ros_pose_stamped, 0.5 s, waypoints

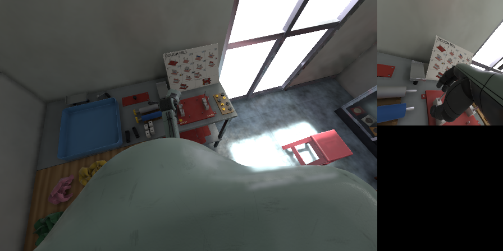R 666 -109 964, 22 4 -98, 80 -58 15, 50, tips 19 22 149, 31 91 150, 8 91 150, -13 48 80. Base. Camera 89 -22 1751, 43 -15 -89, -34 -94 0
pose: {position: {x: 0.6656, y: -0.1093, z: 0.9639}, orientation: {x: 0.881, y: 0.459, z: 0.106, w: 0.032}}
gripper: {position: 0.0505}
thumb: {thumb_x: 0.0194, thumb_y: 0.0215, thumb_z: 0.1487}
index: {index_x: 0.0306, index_y: 0.0910, index_z: 0.1498}
middle: {middle_x: 0.0078, middle_y: 0.0912, middle_z: 0.1496}
ring: {ring_x: -0.0134, ring_y: 0.0484, ring_z: 0.0795}
base: {forward: 0.0000, left: 0.0000, turn_left: 0.000}

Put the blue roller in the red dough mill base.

pose: {position: {x: 0.6833, y: 0.0273, z: 0.9107}, orientation: {x: 0.724, y: 0.681, z: 0.082, w: 0.074}}
thumb: {thumb_x: 0.0196, thumb_y: 0.0220, thumb_z: 0.1487}
ring: {ring_x: -0.0135, ring_y: 0.0483, ring_z: 0.0796}
base: {forward: 0.0003, left: 0.0000, turn_left: 0.000}
